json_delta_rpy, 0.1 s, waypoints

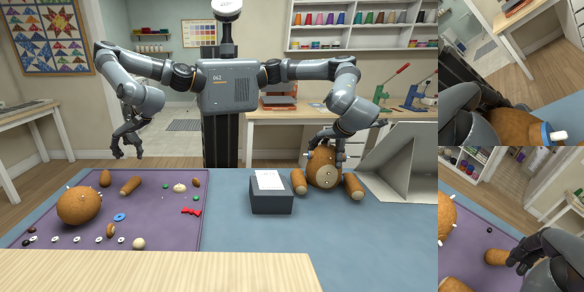R 348 -440 136, 1 0 -100, -42 -91 0, 60, tips 17 9 123, 27 85 125, 6 85 125, -13 40 66. L 507 245 112, -1 4 -100, 100 -3 -2, 95, tips 11 10 122, 28 -99 125, 6 -103 125, -17 -98 121. Base. Camera 1068 -289 469, -88 21 -42, 24 97 -2

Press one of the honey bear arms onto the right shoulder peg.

{"right": {"position": {"x": 0.0, "y": -0.1, "z": -42.0}, "rotation": {"roll": 0.2, "pitch": -0.4, "yaw": 0.3}, "index": {"index_x": -0.1, "index_y": -0.1, "index_z": 0.0}, "middle": {"middle_x": 0.0, "middle_y": -0.7, "middle_z": -0.4}, "ring": {"ring_x": -0.1, "ring_y": 0.0, "ring_z": 0.1}}, "left": {"position": {"x": -0.2, "y": -0.1, "z": 1.3}, "rotation": {"roll": -0.1, "pitch": -0.7, "yaw": 0.6}, "grip": 0.83, "thumb": {"thumb_x": 4.8, "thumb_y": -52.0, "thumb_z": 0.3}, "index": {"index_x": -3.9, "index_y": 35.8, "index_z": -0.3}, "middle": {"middle_x": 0.0, "middle_y": 18.0, "middle_z": 0.0}, "ring": {"ring_x": 3.0, "ring_y": 7.2, "ring_z": 0.5}}, "base": {"forward": 0.1, "left": 0.0, "turn_left": 0.0}}
